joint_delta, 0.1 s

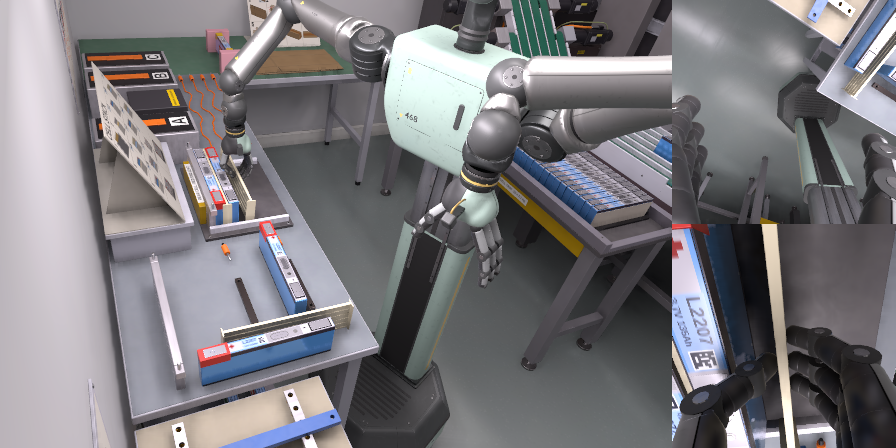R joints 66 105 -111 104 -49 -3 -68, 198 -601 98, -4 2 -100, -90 43 4, 6, tips 0 -13 144, 23 10 147, 0 10 147, -23 10 147. L joints 151 44 -131 125 -72 37 -109, 423 246 467, 0 0 -100, 0 -100 0, 126, tips 0 76 145, 23 -74 147, 0 -74 147, -23 -74 147. Torso joints 925. Base. Camera 1116 483 1039, -64 -46 -62, -66 75 12

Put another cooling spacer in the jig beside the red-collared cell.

R500512503512506494497506t500496500i500505500m500505500r500505500 L501501500500500500500500 B500500500
